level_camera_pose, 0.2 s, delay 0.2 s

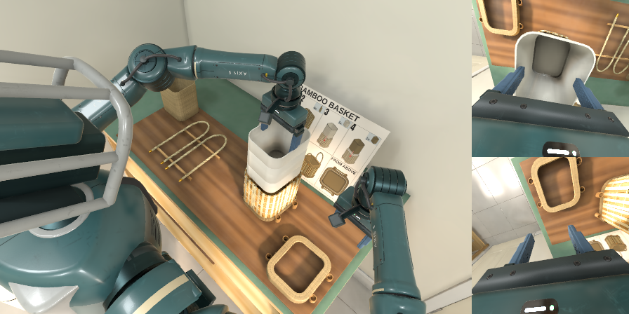R 274 667 302, -1 100 0, -63 0 77, 68. L 113 573 528, -1 100 0, -63 -1 77, 97. Base. Camera 901, 0 78 63, 100 0 0
R568667325499600500437500577068 L528643382499600500437499577097 B500500500

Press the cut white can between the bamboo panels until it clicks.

L528658382500600501437499577110
